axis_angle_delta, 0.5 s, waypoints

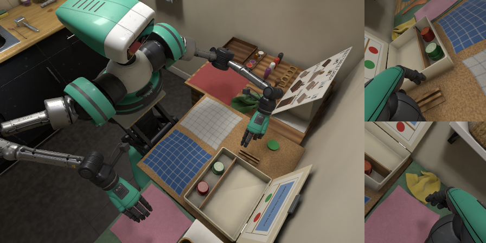R 374 -327 202, -1 0 -100, 100 0 -1, 96, tips 15 -12 123, 21 106 124, 4 106 125, -13 107 122, -28 104 102. L 538 198 104, 0 0 -100, -13 99 0, 96, tips 15 10 124, 23 -104 125, 7 -104 126, -10 -40 66, -21 -39 59. Base. Camera 631 -310 926, -39 38 -84, 77 64 -7

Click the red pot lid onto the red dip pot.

right position: 0.0 0.0 0.0; thumb: 0.0 0.0 0.0; index: 0.0 0.0 0.0; middle: 0.0 0.0 0.0; ring: 0.0 0.0 0.0; little: 0.0 0.0 0.0
left position: 0.8 8.9 -3.2; rotation: 0.21 0.09 0.97 2.3; thumb: 0.0 0.0 0.0; index: 0.0 0.0 0.0; middle: 0.0 0.0 0.0; little: 0.0 0.0 0.0
